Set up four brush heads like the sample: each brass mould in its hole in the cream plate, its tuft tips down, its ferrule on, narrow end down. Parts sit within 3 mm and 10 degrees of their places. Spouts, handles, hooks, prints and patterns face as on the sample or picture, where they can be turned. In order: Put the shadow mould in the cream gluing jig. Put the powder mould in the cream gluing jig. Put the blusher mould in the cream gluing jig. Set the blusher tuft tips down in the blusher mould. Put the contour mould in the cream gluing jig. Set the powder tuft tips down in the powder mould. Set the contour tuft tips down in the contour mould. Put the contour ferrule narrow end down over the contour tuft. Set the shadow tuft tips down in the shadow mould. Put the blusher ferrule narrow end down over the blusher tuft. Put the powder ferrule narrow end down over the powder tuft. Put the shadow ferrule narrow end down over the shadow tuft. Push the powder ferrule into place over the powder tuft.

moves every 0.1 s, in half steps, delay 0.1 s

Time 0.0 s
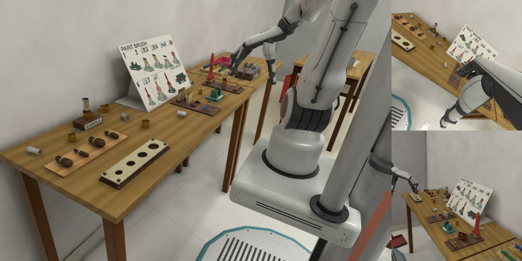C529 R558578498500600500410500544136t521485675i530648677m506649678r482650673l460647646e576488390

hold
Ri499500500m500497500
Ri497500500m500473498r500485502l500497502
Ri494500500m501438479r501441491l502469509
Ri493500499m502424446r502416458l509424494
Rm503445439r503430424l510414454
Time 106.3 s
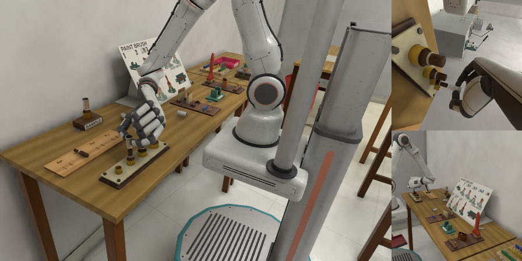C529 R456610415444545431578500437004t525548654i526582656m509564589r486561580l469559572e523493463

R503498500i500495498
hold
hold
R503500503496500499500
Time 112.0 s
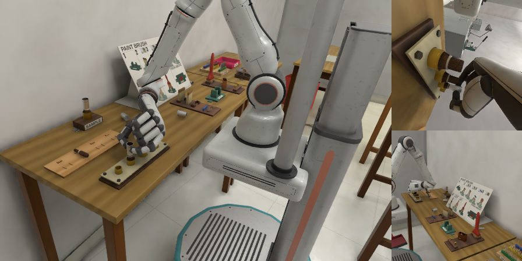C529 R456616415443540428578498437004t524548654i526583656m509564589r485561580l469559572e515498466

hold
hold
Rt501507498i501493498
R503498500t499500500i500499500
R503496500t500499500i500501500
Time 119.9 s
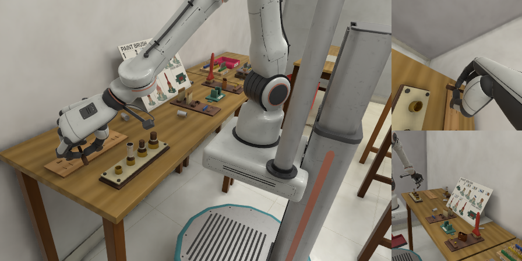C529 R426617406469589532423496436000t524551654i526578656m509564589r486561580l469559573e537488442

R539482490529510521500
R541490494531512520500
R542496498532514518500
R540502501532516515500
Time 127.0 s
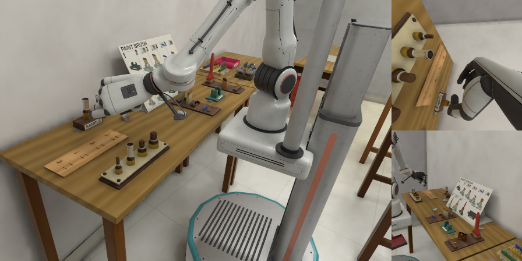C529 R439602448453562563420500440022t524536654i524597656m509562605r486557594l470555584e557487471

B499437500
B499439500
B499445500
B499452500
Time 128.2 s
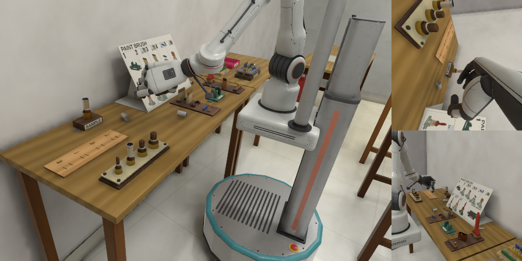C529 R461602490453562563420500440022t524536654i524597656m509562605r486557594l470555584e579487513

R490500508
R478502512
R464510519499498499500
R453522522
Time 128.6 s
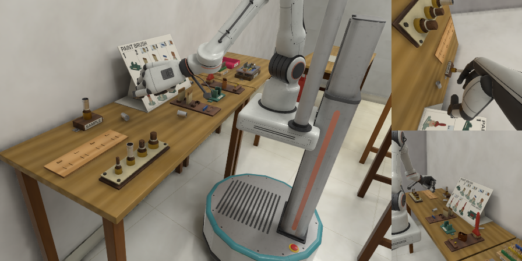C529 R459602491453562563420500440022t524536654i524597656m509562605r486557594l470555584e577487512

R447544525497498500500
R445564525497498500500
R443572527497496500500
R442568528
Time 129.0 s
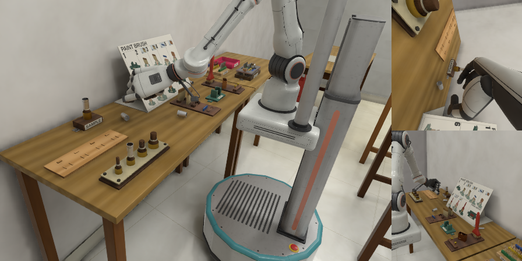C529 R447611496454564561421501439022t524536654i524597656m509562605r486557594l470555584e566492510

R446552527497496500500
R453538522
R471528514
R486524506499498501500
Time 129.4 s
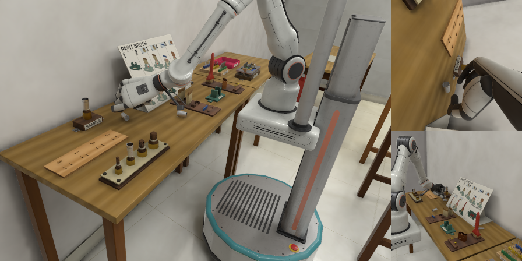C529 R435624501453565560422501438022t524536655i524597656m509562605r486557594l470555584e552499508

R496512502
hold
hold
hold
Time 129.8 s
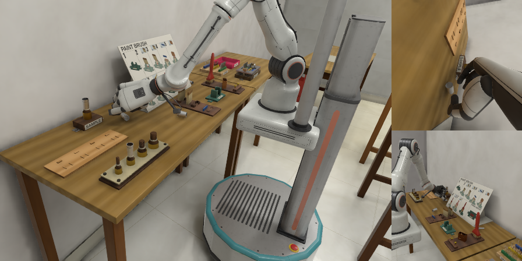C529 R433627501453565559422500437022t524536655i524597656m509562605r486557594l470555584e548501508

hold
hold
R503496500
hold
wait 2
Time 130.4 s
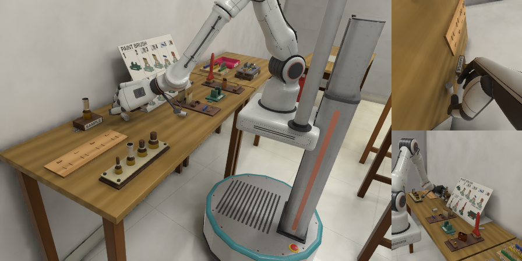C529 R433627501452565559422500437022t524536655i524597656m509562605r486557594l470555584e549501508

R501508501
R501518501
R501522501
R500520500t500504500i500497500
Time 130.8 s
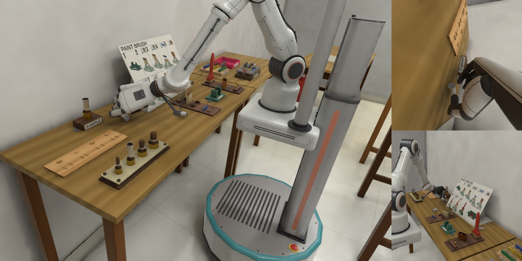C529 R433630501452565559422500437022t524536655i524597656m509562605r486557594l470555584e547502508

R503516500t501510500i501492500
R503510500t500513500i501488500
Rt500509500i501490500
R501500501t500505500i501495500
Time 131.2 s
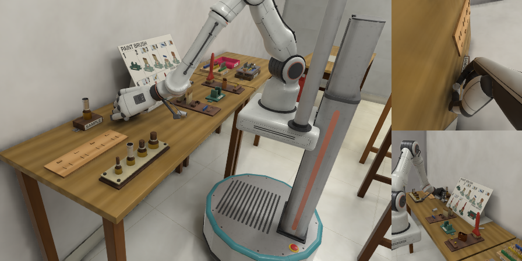C529 R433633501452565559422500437007t524546655i525588657m509562605r486557594l470555584e545504507

Rt500494499i500498498
Rt501499497i501493496m500500497r500500497l500501497
Rt501505495i502489494m500500495r500500496l501500496
R504492498499500501500t501509496r500500496l501501496
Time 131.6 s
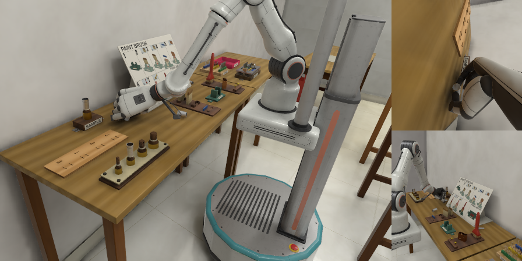C529 R433633501452565559422500437008t524544653i525585655m509561603r486557592l470556583e545504507

R505482494496500502500t502512497i502489497m500500495r500500496l501501496
R509474484489502498500m500500496r499500496
R514468470480504492500m500500496r499500496l500501497
R521466457474506490500t501511496i502489495m500500496r500501496l500501497
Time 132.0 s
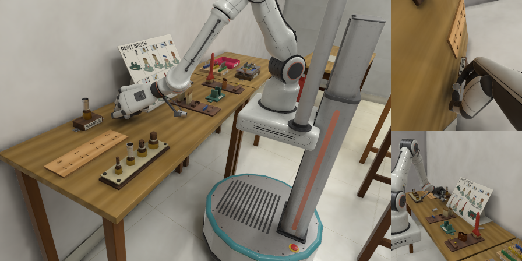C529 R434630498454569555422497438006t525546654i526584657m509562597r486557587l470557578e547503507

R524464446467506489500m500500496r500501496l500501497
R527466443465506488500m500500496r500501496l500501497
R526464445465506488500m500501497l500501497
R526464445467506486500i501488494m500501497r500502498
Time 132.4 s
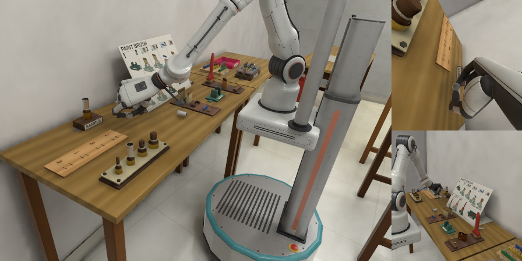C529 R440624486463584539418490443006t524546654i526584657m509562592r486558582l469558574e555497509

R526466448465506485500
R524466446464504486500m500502498r499502498
R524468449465504485500
R523468451467504483500
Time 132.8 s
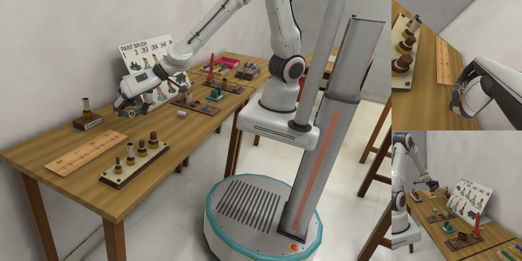C529 R446617473473595517415485450007t524546654i525584656m509564589r486560580l469559573e561493511

R522470449467504483500
R524474449467504483500
R524474449465502482500
R523476448465502482500
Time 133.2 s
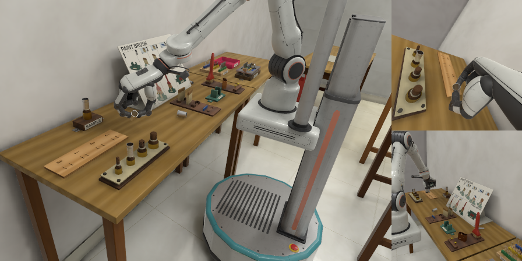C529 R451612460485599494411484457007t524546654i525584656m509564588r485560580l469559572e565492512

R523480448466502480500
R523484448468502479500
R523488448468500479500
R523494448468500479500
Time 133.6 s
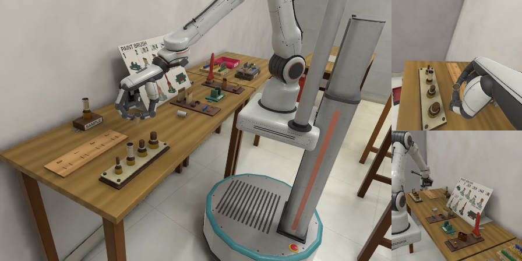C529 R457608446500595470408488462007t524546654i525584656m509564588r485560580l469559572e564492512

R523498448469500477500
R522506452472500477500
R519514458473500479500
R514520470479500481500
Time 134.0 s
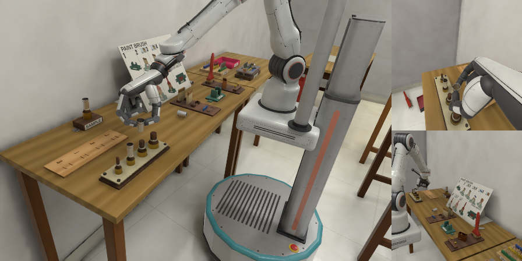C529 R463608434515586451407495464007t524546654i525584656m509564588r485560580l469559572e560494511

R508522483487500485500
R505518494
R504510498
hold
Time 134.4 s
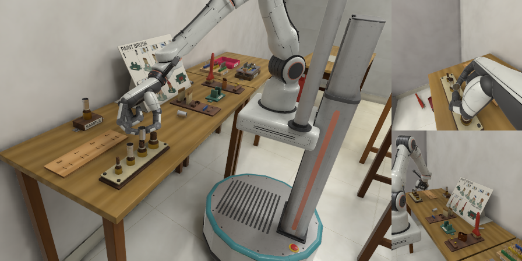C529 R465612430522580444407501464007t524546654i525584656m509564588r485560580l469559572e554497509

hold
hold
R500502503500500503500
R499506501500500506500
R499510501
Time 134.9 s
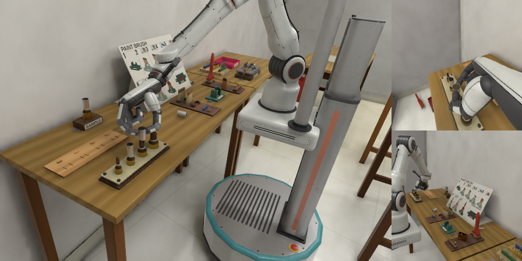C529 R464612430522580444407500464007t524546654i525584656m509564588r485560580l469559572e554498509

R501510501
R501514501
R503518500
R504522501500502503500
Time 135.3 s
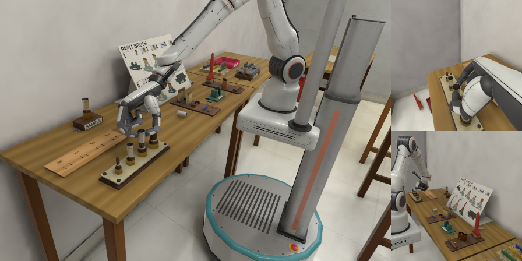C529 R464615430520580444407498464007t524546654i525584656m509564588r485560580l469559572e553499508

R504522501
R504518501499500501500
R503514503
hold
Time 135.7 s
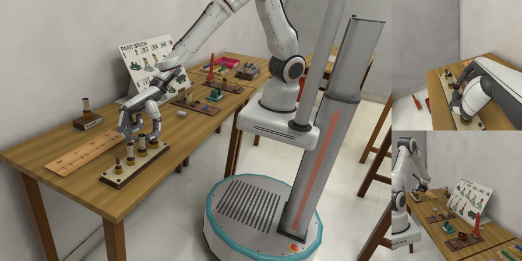C529 R464619430519580444407497464007t525546654i525584656m509564588r485560580l469559572e551500507

hold
hold
R503500500
Rt501508497i501491496
Rt500503499i500497499
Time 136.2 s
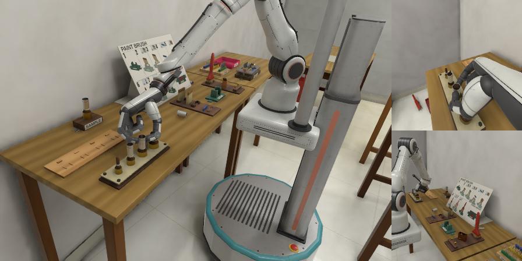C529 R464620430519580444407497464007t525546654i525584656m509564588r485560580l469559572e550500507

R501498501t500499500i500501500
R501496501t500499500
R501492501t500498500i500502500
R500484503500498500500t500498500i500502500
R498474509501494501500t500495500i499507500m500499503r500499502l500499502
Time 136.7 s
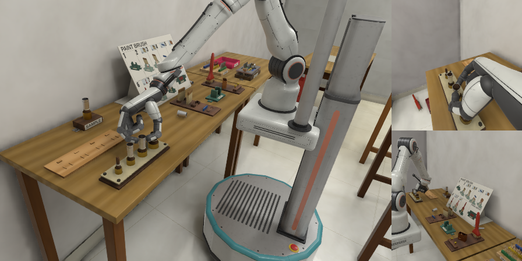C529 R464619430519580444407497464011t525543654i525586657m509564588r485560580l469559572e551500508

R491468524503486506500t499491501i498511499m500498509r501496504l501497504
R486466542505478507500t499494501i499509500m500497510r500498508l501497508
R486472566506474505500m500498510r500499506l501499505
R490478585507472507500t500501500m500500508r500500504l501500503
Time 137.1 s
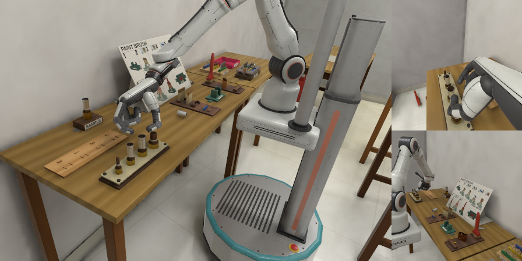C529 R462613436522583448412494453022t524535655i524597656m509562598r486557586l469556578e551499511

R502488599507472507500r500500503l501500502
R518494602509472505500t500499500i500501500m500501503r500500503l500500502
R531502603509472505500i500502500r500500503l500500502
R542508600507472507500m500500501r500500503l500500503
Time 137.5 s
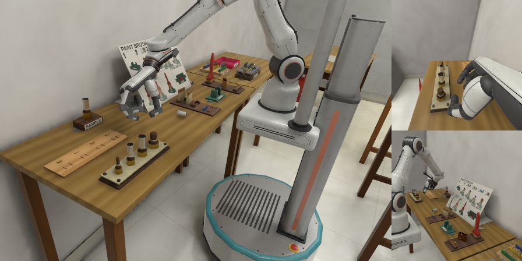C529 R463611458527587459424493436023t524536655i524597656m509562605r486557590l469556581e550499518

R549514595507470507500t500499500r500500503
R551518592509470505500
R554524592509472505500l501500501
R555526591509472505500
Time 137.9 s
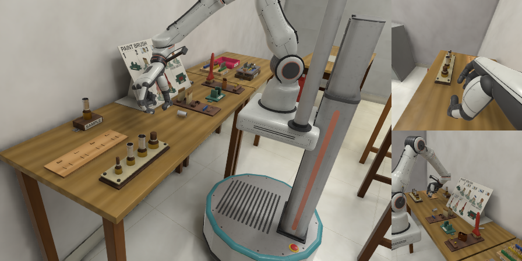C529 R473615479529591470439493421025t524534655i524599656m509562605r486557593l469556584e551497526

R557528589509470505500
R552528588509470505500
R550528585509470505500
R545526581509472505500
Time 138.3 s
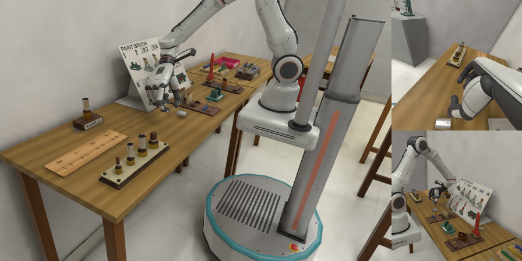C529 R484621499530594481457495410025t524534655i524599656m509562605r486557593l470556584e552497532

R536526568509472505500
R527524551509474505500
R517524532507482501500
R509520517504490501500
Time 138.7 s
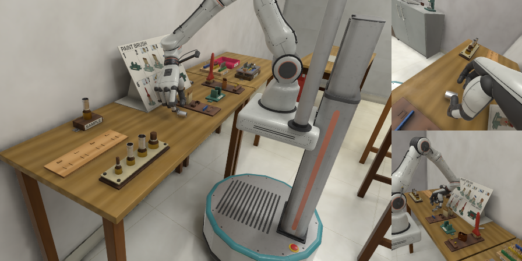C529 R491627513528596491475498403025t524534655i524599656m509562605r486557593l470556584e551498536

R505512507
hold
hold
hold
R501508499
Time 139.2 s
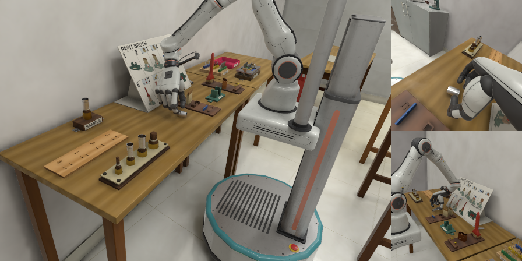C529 R491629515528596493478500403025t524534655i524599656m509562605r486557593l470556584e549500536

R501518499
R503522500500498500500
R501520501501498501500t500504500i500497500
R501516501t501510500i501492500
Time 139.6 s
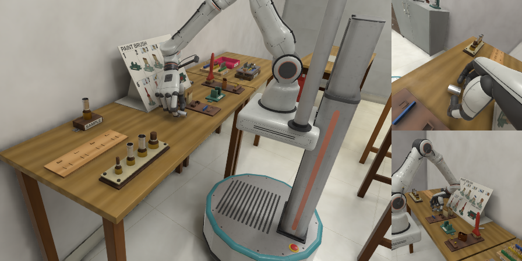C529 R491633515528596494479500402025t524534655i524599656m509562605r486557593l470556584e547501537

R503510500t501512500i501488500
Rt500510500i501488500
Rt500506500i500495500
Rt499495499i500498498
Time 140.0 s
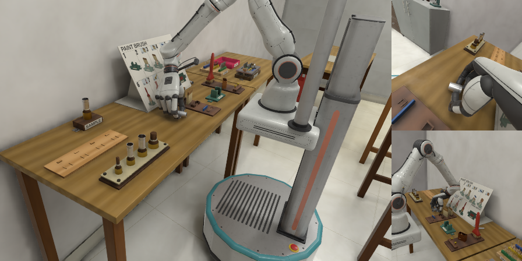C529 R491635515528596494479500402009t524545655i525589658m509562605r486557593l470556584e546502537

Rt500500497i501493496m500500496r500500497l500500497
Rt501506495i502489494r500500496l501500496
Rt502510495m500500495r500500496
Rt502514496i502488496m500500495r500500496l501501496
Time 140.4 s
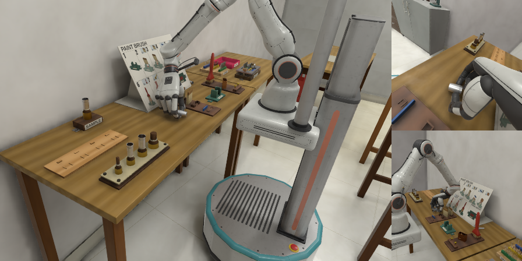C529 R491635515528596494479500402010t524543653i525585655m509562601r486557590l470556581e546502537

R501488496r500500496
R499478489499498504500t501512497m500500496r500501496l501501497
R497472476497492516500t501512496i502487494m500500496r500501496l500501497
R497474465494488524500m500500496r499501496l500501497
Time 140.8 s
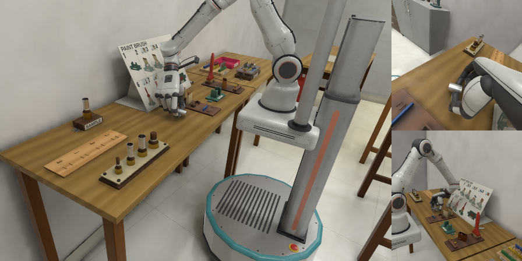C529 R491632513525597494480499402009t524544654i525586657m509562596r486558586l470557577e548501536

R492472455493486529500m500500496r499501496l500501497
R492472449492484533500m500501496r499501497l500501497
R492472447492484533500
R493470448492486533500m500502498r500502498l500501498
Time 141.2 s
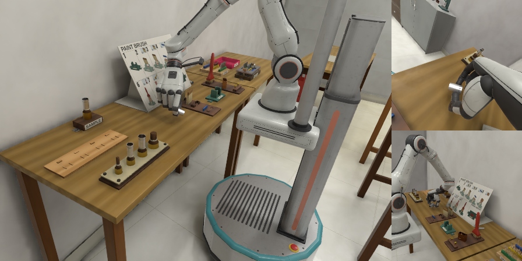C529 R488627502503600491493491401009t524544654i525586656m509563590r486559581l469559573e555496532

R492470449492486533500
R492470452490484532500
R492472452489484533500
R492470449490484534500
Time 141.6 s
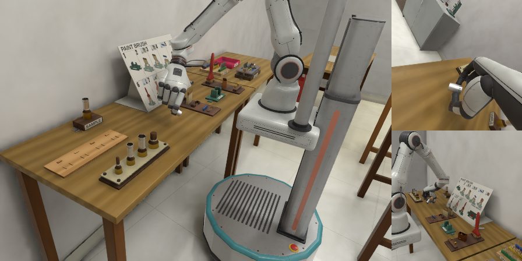C529 R484621491480597484507485401010t524544654i525586656m509564589r486560580l469559572e563492528

R492472449492484533500
R491472451492484533500
R491474451490484532500
R489474450489484533500
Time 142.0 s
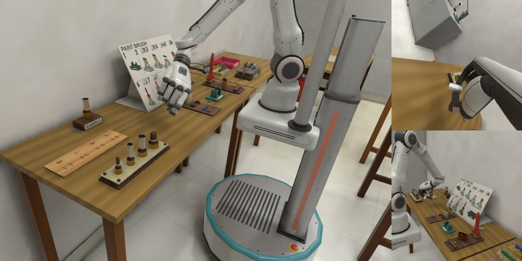C529 R481614479459588475523484404010t524544654i525586656m509564589r486560580l469559572e568489526

R489478450490484534500
R489480450492484533500
R488480448492484533500
R489484450492484533500
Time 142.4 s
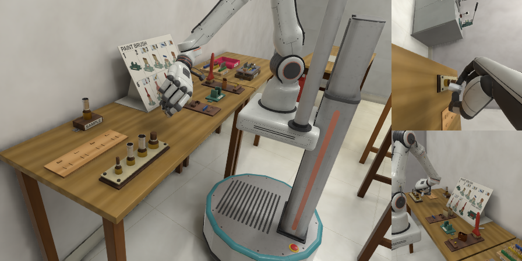C529 R477609467443574465538486409010t524544654i525586656m509564589r486560580l469559572e569489524

R488488448490482534500
R486490447489482533500
R485496446490484532500
R486502444492484533500
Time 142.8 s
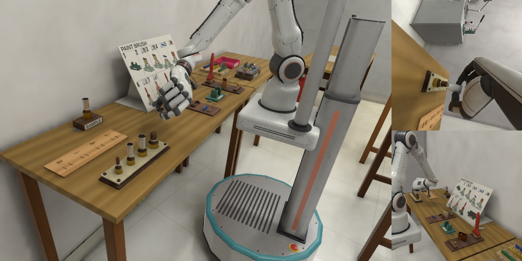C529 R473605454432556453552492415010t524544654i525586656m509564589r486560580l469559572e565491521

R488508451492484533500
R488514460491486527500
R492520474494490519500
R498520485496494510500
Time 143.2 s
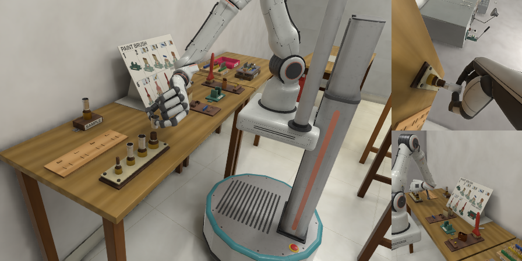C529 R470607443427537443562500421010t524544654i525586656m509564589r486560580l469559572e556495517

R503512494
hold
hold
R500502503497500494500
